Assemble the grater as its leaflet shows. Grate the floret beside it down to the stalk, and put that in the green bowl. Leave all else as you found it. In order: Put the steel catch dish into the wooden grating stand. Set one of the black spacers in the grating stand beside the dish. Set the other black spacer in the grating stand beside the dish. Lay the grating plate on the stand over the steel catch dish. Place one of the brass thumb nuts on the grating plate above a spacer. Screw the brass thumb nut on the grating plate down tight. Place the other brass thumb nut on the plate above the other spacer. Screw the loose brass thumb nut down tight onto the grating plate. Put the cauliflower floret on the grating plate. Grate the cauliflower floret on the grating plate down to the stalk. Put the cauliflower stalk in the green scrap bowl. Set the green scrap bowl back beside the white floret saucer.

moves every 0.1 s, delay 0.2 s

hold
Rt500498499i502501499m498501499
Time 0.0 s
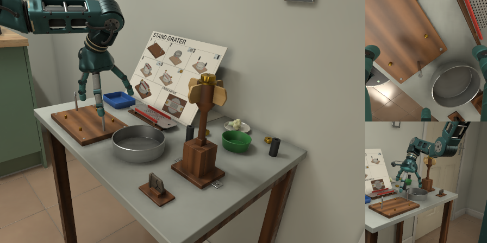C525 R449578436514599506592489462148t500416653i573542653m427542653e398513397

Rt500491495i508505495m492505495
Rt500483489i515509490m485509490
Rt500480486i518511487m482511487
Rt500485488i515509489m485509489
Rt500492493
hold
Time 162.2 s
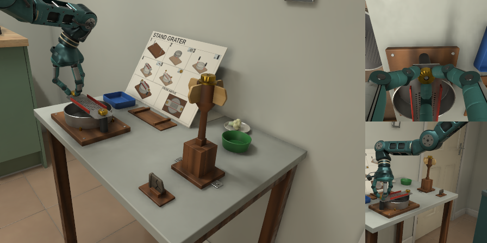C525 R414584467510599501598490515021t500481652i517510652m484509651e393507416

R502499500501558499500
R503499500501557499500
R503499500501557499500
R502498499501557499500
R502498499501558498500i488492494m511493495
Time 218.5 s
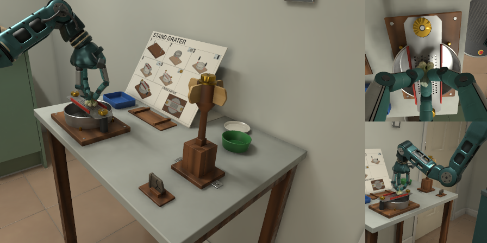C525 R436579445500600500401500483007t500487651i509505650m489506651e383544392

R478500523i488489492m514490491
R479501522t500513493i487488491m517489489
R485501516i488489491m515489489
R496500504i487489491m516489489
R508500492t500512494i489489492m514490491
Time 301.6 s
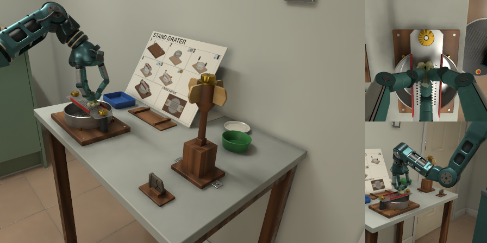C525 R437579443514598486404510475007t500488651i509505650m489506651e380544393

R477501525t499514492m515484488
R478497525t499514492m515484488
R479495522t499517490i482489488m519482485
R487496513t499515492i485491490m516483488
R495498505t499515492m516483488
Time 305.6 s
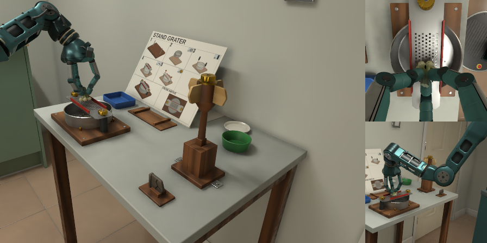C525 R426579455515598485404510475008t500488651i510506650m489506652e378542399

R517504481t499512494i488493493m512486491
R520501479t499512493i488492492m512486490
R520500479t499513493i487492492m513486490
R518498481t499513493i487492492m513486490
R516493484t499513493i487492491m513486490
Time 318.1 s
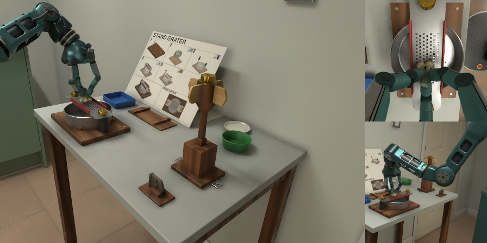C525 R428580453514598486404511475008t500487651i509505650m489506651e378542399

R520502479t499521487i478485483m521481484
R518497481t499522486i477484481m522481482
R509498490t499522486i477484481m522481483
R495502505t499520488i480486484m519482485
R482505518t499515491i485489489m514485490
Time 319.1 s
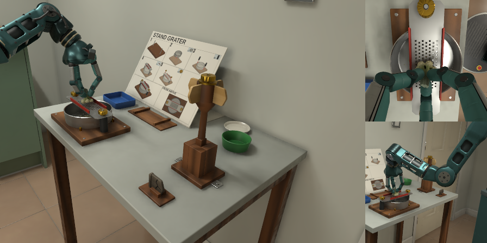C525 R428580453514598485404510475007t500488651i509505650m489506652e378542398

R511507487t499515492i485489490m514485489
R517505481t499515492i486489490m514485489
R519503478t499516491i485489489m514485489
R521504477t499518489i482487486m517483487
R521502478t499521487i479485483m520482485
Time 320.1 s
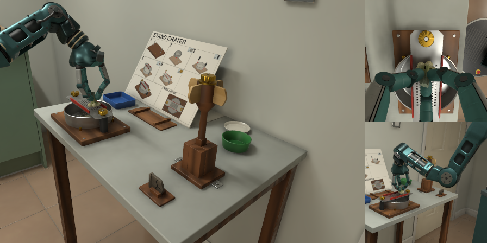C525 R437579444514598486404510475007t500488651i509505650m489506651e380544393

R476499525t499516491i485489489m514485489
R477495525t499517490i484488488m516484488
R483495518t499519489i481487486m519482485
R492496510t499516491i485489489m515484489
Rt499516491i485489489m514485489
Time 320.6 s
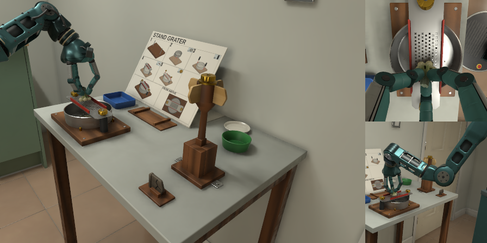C525 R426579455515598485404510475007t500488651i509505650m489506652e378542399

Rt499516491i485489489m514485489
Rt499516491i485489489m514484489
Rt499516491i485489490m514484489
R501501499t499516491i485489490m514484489
R505505494t499516491i485489489m514484489
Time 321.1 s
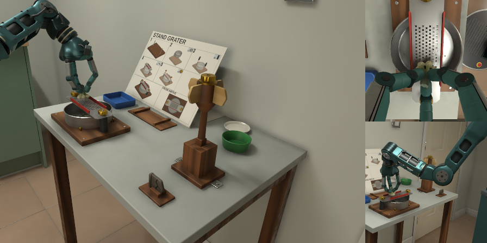C525 R425578457514598485404510475007t500488651i509505650m489506652e377541401

R510508488t499515491i485489489m514485489
R515507483t499515491i485489489m514485489
R519503480t499515492i485489490m514485490
R520503478t499518490i482487487m517483487
R521503478t499520488i479486484m520482485
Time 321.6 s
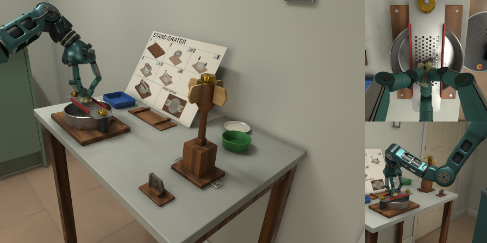C525 R430580451514598486404510475008t500487651i509505650m489506651e379543397

R518499480t499523486i477484481m522481482
R514497484t499522486i477484482m522481483
R501497500t499517490i483488487m516484488
R487503514t499515491i485489489m514485490
R478504523t499515491i486489489m513485490
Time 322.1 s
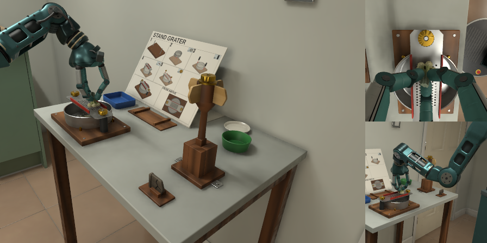C525 R438579443514598486404510475007t500488651i509505650m489506651e380544393

R477501525t499515492i486489490m514485490
R477497524t499516491i484488489m515484488
R480496521t499519489i481487486m519482485
R493500508t499518489i482487487m517483486
R506506494t499516491i485489489m514484489
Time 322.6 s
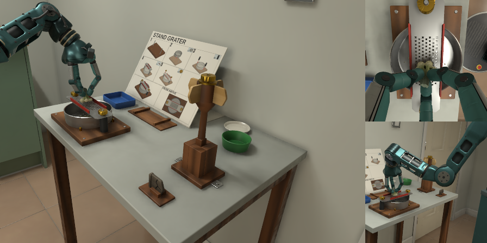C525 R427580454514598485404510475007t500488651i509505650m489506652e378542398

R515507483t499515491i486489489m514485489
R518503480t499515492i486489490m514485490
R520503477t499518489i483487487m517483487
R521503477t499520488i480486484m520482485
R519499479t499523486i477484482m522481483
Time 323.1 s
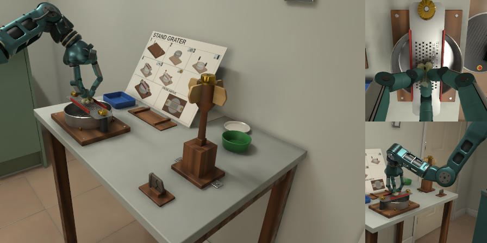C525 R431580450514598486404510475008t500487651i509505650m489506651e379543397

R515496484t499523486i477484482m522480482
R502499498t499522486i477484482m522481482
R488505513t499520488i480486485m520482485
R478505523t499516491i485489489m514485489
R476501525t499516491i485489489m514485489
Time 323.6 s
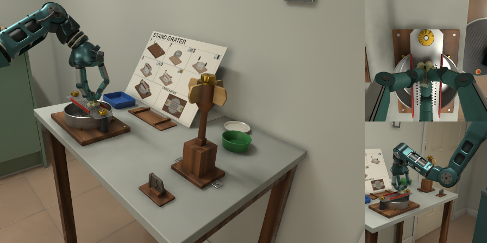C525 R435580446514598485404510475007t500488651i509505650m489506651e380544394

R476497525t499517490i484488488m516483487
R481495521t499519489i482487486m519482485
R493499508t499516491i486489490m514484489
R506506494t499516491i486489490m514484489
R515507483t499516491i486489490m514484489
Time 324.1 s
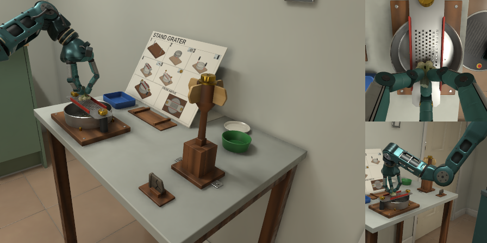C525 R426579456515598485404511475007t500488651i509505650m489506652e378541400

R519503480t499516491i486489490m514484489
R520504477t499518489i483487487m517483487
R521503477t499521488i480486485m520482485
R519499479t499523486i477484482m522480483
R514496484t499523486i478485482m522480483
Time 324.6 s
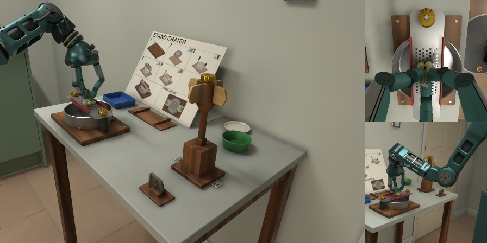C525 R434580447514598486404510475007t500488651i509505650m489506651e380543395

R502499498t499522486i478484482m522480482
R488504513t499516491i484488488m516483488
R478504523t499514492i486489490m513485490
R476501526t499515491i487489490m513485490
R476497525t499516491i486489490m515484488
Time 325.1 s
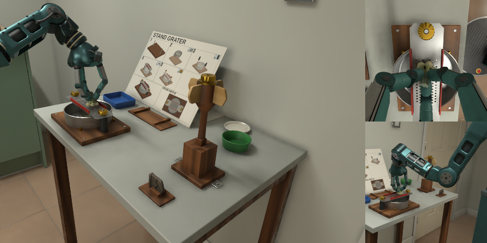C525 R434580447514598485404510475007t500488651i509505650m489506652e380544394

R480496521t499518489i483488488m517483486
R493500508t499515491i487490491m513485489
R506506494t499515492i487490491m513485490
R515507483t499515492i487489491m513485490
R518503480t499515491i486489490m514484489
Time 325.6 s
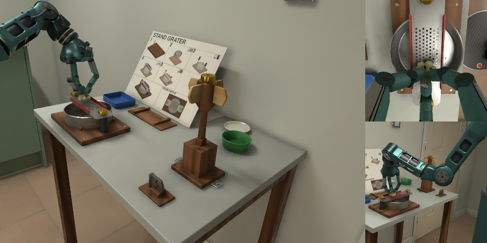C525 R426580455514598485404510475007t500488651i509505650m489506652e378542400

R520504477t499518489i484488488m516483487
R521503477t499520488i481486486m519482486
R519499480t499522486i478485483m522480483
R515496484t499523485i478485482m522480482
R502497499t499520488i480486485m520481484
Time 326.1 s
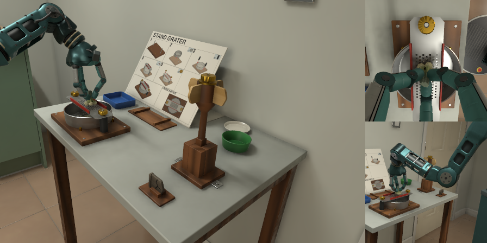C525 R436580445514598485404510475007t500488651i509505650m489506651e380544394

R487503513t499515492i486489490m514484489
R478505523t499516491i486489490m514484489
R476502526t499516491i486489490m514484489
R477497525t499517490i485488489m515484488
R479495522t499519489i483487487m518482485
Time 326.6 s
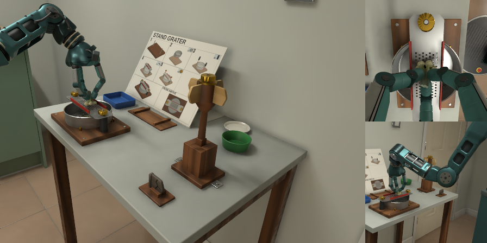C525 R432580449515598485404511475007t500488651i509505650m489506652e379543395

R487495514t499517490i485488489m516483487
Rt499515491i487490491m514484489
Rt499515491i487490491m513485489
Rt499515491i487490491m514484489
Rt499515491i487489491m514484489
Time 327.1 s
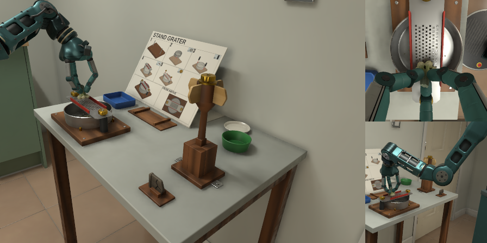C525 R425579457514598485404510475007t500488651i509505650m489506652e377541401

Rt499516492i487489491m514484489
R503502497t499516492i486489491m514484489
R508507492t499516491i486489490m514484489
R513508486t499515491i487489490m514484489
R517505481t499515491i488490491m513485490
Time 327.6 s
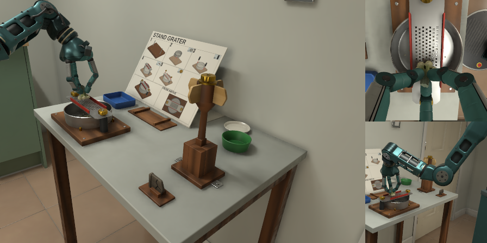C525 R426579456514598485404510475007t500488651i509505650m489506652e377541401

R519503478t499515491i487490491m513485490
R521504477t499517490i484488489m515484489
R520502478t499520487i481486485m519482485
R517497481t499522486i478485483m522480482
R508497491t499522485i478485482m522480482
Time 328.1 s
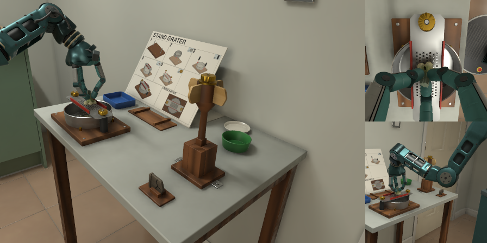C525 R435580446514598486404510475007t500488651i509505650m489506651e380544394

R494501507t499520488i481486485m520482485
R482505519t499515492i486489490m514484490
R477504524t499516491i486489490m514484489
R477499525t499516491i486489490m515484489
R477496525t499518490i483488488m518482486
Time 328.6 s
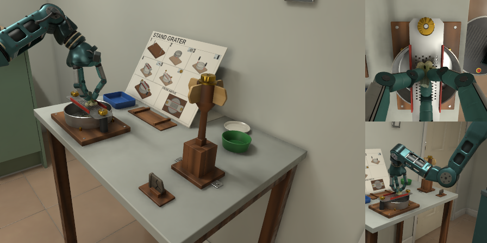C525 R433580448514598485404510475007t500488651i509505650m489506652e379543395

R485498516t499519488i481486486m520481483
R499503501t499515492i487489491m514484489
R511507487t499515492i487490491m513485489
R517504481t499515492i487490491m513485489
R520503478t499516491i486489490m514484489
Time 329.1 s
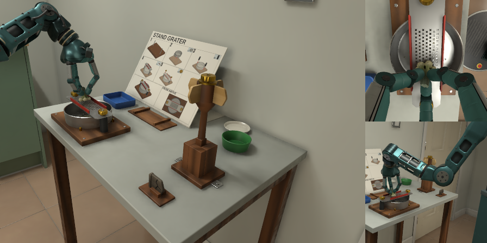C525 R427580455515598485404510475007t500488651i509505650m489506652e378542400

R521504477t499518489i483487487m517483487
R520502478t499521486i479485483m521481484
R518497480t499523485i478484482m522480483
R509496491t499522486i478484482m523480482
R494500507t499517490i484488488m516483488
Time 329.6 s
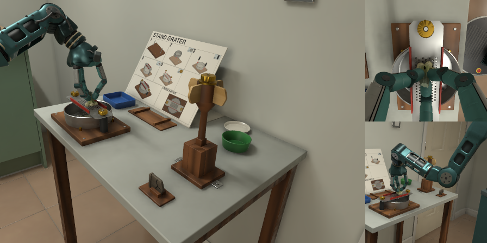C525 R436580445514598485404510475007t500488651i509505650m489506651e380544394

R481504519t499515491i485489489m514484489
R476504525t499516491i485489490m514484489
R477499525t499516491i485489490m515484489
R478495524t499517490i484488488m516483487
R486498515t499519489i482487486m519482485
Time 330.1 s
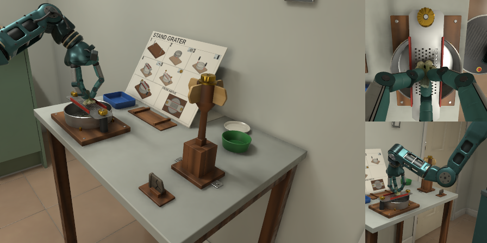C525 R431580451515598485404511475007t500488651i509505650m489507652e379543396

R499504501t499516491i484488489m516483488
R511508488t499515492i486489490m514484489
R517504481t499515492i486489490m514484489
R520503478t499516491i485489489m515484488
R521504477t499519489i482487487m518482486
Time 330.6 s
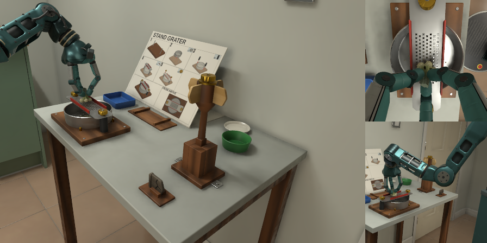C525 R429580452514598486404510475007t500488651i509505650m489506651e378542398

R520502478t499521487i480486484m520481485
R518497480t499523486i478484482m522481483
R509497491t499523486i477484482m522480482
R494500507t499517490i484488488m516483488
R482504519499500499500t499514492i486489490m514485490
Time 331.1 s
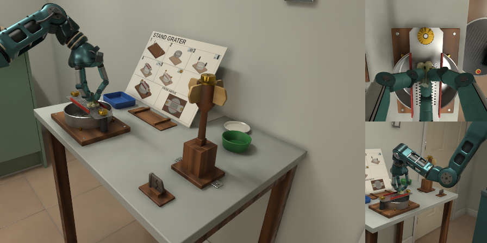C525 R437579443514598486404510475007t500488651i509505650m489506651e380544393

R476503524t499515491i486489490m513485490
R477499525t499515492i487489491m513485490
R477496524t499516491i486489490m515484488
R486498515t499518489i483488487m518482486
R499503501t499514492i487490491m513485490
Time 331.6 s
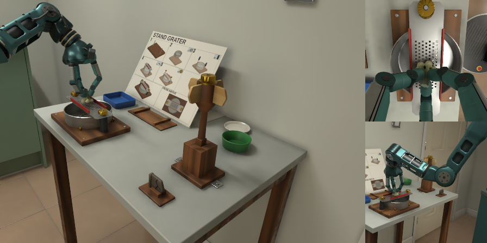C525 R428580453515598484404511475008t500488651i509505650m489507652e378542398

R511507488t499514492i487490491m513485490
R517505481t499514492i487490491m513485490
R520503478t499515491i486489490m514484489
R521504477t499518489i483487487m517483487
R520502479t499521487i479485483m521481484
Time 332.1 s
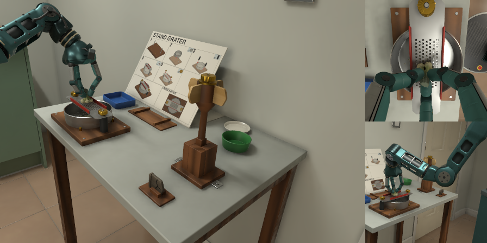C525 R431580450515598485404511475007t500488651i509505650m489506651e379543397

R518497481t499522486i477484482m523480482
R509497490t499522486i477484482m523480482
R494500507500500500500t499517490i483488488m516483488
R482505519t499515492i486489490m514485490
R476504524t499515492i486489490m514485490
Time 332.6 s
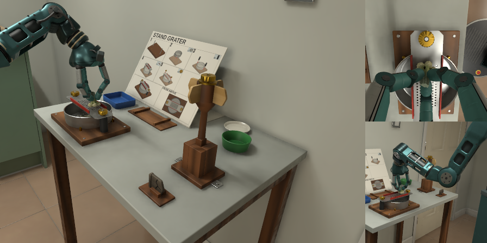C525 R437579444514598485404510475007t500488651i509505650m489506651e380544393

R476499525t499515492i486489490m514485490
R477496524t499517490i484488488m517483486
R484494518t499515491i486489490m515484488
R492495509t499514493i488490492m513485490
R497499502t499514493i488491492m512485490
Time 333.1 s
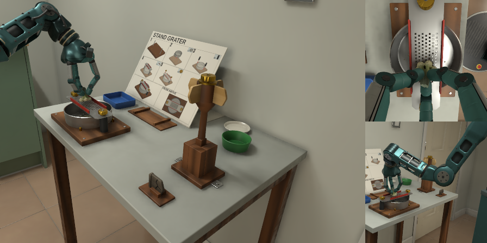C525 R426579455515598485404510475007t500488651i509505650m489506652e378542399

Rt499514492i488491491m512485490
Rt499513493i488491492m512486491
R503502497t499513493i489491493m511486491
R508507492t499513493i489491493m511486491
R514509486t499513493i489491493m511486491
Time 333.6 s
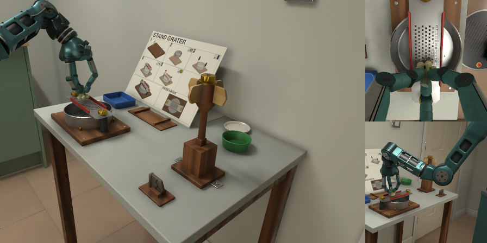C525 R425579456514598485404510475008t500488651i509505650m489506652e377541401

R517505481t499512493i490491492m511487491
R519503478t499513493i488491492m512486491
R521504477t499516491i485489489m515484489
R520502480t499519488i480486485m519482485
R517497481t499521487i478485483m521481483
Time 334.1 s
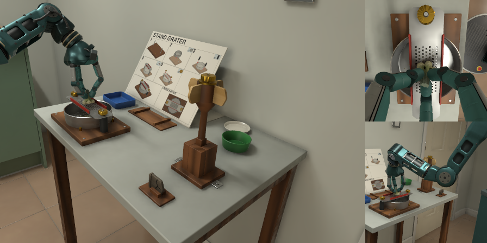C525 R433580448514598486404510475008t500488651i509505650m489506651e379543395

R507497491t499521487i478485483m522481483
R494502506t499522486i478485482m522480482
R482506519t499517490i484488488m516484488
R477504525t499515492i485489490m514485490
R476498525t499515492i485489490m514485490
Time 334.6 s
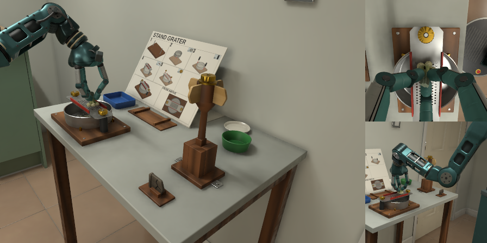C525 R434580447514598485404510475007t500488651i509505650m489506651e380543395

R476496524t499517490i483488488m518483486
R486498515t499519489i481487486m520481484
R500504501t499517490i482488487m518483486
R511507488t499514492i487490491m513485490
R517505481t499514492i487490491m513485490
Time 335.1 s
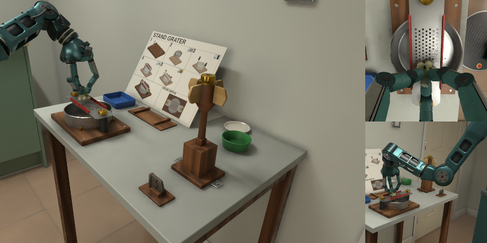C525 R426580455515598485404510475007t500488651i509505650m489506652e378542400

R520503478t499515492i486490490m514485489
R521504477t499517490i483488487m517483487
R520502478t499520488i479486484m520482485
R517497481t499521487i478485483m522481483
R509498490t499522486i477485482m522481483
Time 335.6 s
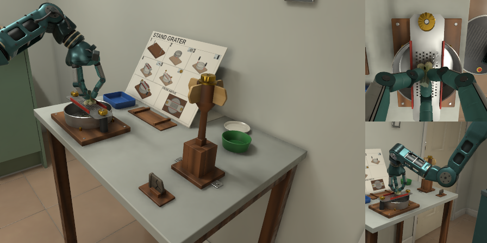C525 R434580447514598486404510475007t500488651i509505650m489506651e379543395

R495501506t499519488i480486485m520482485
R482505518t499515492i486489490m514485490
R476503525t499515492i486489490m514485490
R476498525t499515492i486489490m514485489
R477496525t499517490i483488488m517483486
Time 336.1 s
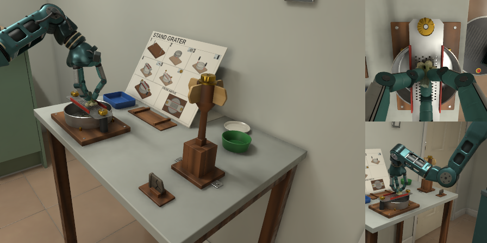C525 R432580449515598485404511475007t500488651i509505650m489507652e379543396

R487497515t499515491i485489490m515484488
R500503501t499514492i487490491m513485490
R511508487t499514492i487490491m513485490
R517505481t499514492i487490491m513485490
R519503478t499515492i486490490m514485489
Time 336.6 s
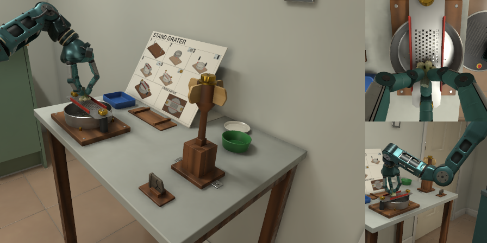C525 R428580454515598485404511475007t500488651i509505650m489506652e378542399

R521504477t499517490i483488488m517483487
R520502478t499520488i480486484m520482485
R517497481t499521487i478485483m522481483
R509497490t499522487i478485483m522481483
R495502507t499519488i480487485m520482485
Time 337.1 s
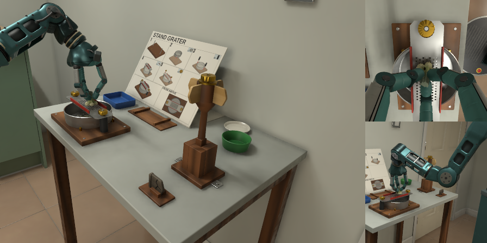C525 R436580445514598486404510475007t500488651i509505650m489506651e380543394

R482505519t499515492i486490490m514485490
R476503524t499514492i486490490m514485490
R476498525t499514492i486490490m514485489
R477496525t499516491i484489489m517483487
R486498516t499515492i486490491m515484489
